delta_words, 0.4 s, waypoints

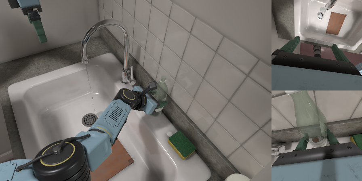R 138 612 488, 69 51 51, 60 -2 -80, 59. L -283 339 526, 0 100 0, 54 0 -84, 110. Camera 709, 5 76 65, 100 -7 0

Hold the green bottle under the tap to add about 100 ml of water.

R left 4 up 4 near 3 tipaway 0 close 8
